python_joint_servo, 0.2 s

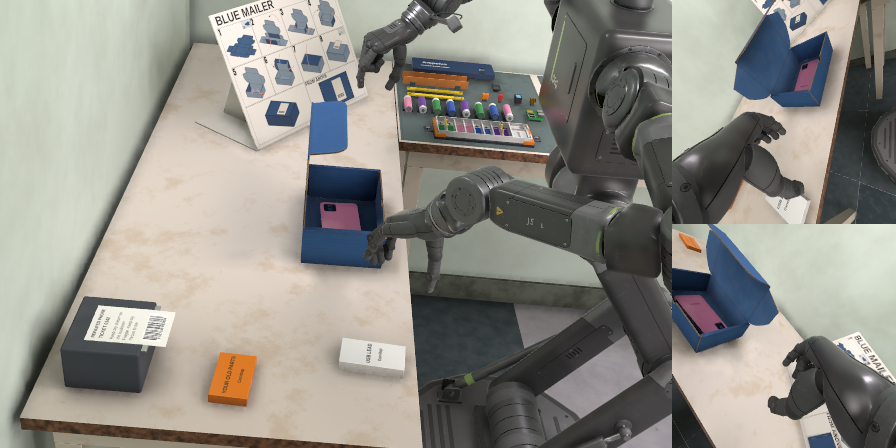R joints 53 93 -64 135 61 -37 30, 368 -293 1002, 15 7 -99, 89 42 17, 34, tips 15 13 124, 15 80 125, 6 44 75, -10 40 66, -22 40 59. L joints 16 87 -35 133 72 -40 1, 322 268 939, 3 1 -100, -70 72 -1, 78, tips 15 0 124, 21 -93 125, 4 -94 126, -13 -94 122, -27 -95 107. Torso joints 343. Base. Camera 479 1308 1694, -3 -84 -55, -100 -2 9
right.servo_j([0.917, 1.622, -1.119, 2.350, 1.064, -0.643, 0.525])
right.gripper.move(0.034)
right.move_thumb(0.015, 0.013, 0.124)
right.move_index(0.015, 0.080, 0.125)
right.move_middle(0.006, 0.044, 0.075)
right.move_ring(-0.010, 0.040, 0.066)
right.move_little(-0.022, 0.040, 0.059)
left.servo_j([0.273, 1.522, -0.607, 2.325, 1.256, -0.696, 0.018])
left.gripper.move(0.078)
left.move_thumb(0.015, 0.000, 0.124)
left.move_index(0.021, -0.093, 0.125)
left.move_middle(0.004, -0.094, 0.126)
left.move_ring(-0.013, -0.094, 0.122)
left.move_little(-0.027, -0.095, 0.107)
torso.move(0.343)
base.move(0.000, 0.000, 0.000)

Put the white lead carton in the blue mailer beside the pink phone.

right.servo_j([0.918, 1.621, -1.119, 2.350, 1.064, -0.644, 0.525])
right.move_thumb(0.015, 0.012, 0.124)
right.move_ring(-0.010, 0.040, 0.065)
right.move_little(-0.021, 0.040, 0.059)
left.servo_j([0.239, 1.686, -0.649, 2.256, 1.702, -0.527, -0.502])
left.move_thumb(0.015, -0.001, 0.125)
left.move_index(0.021, -0.094, 0.126)
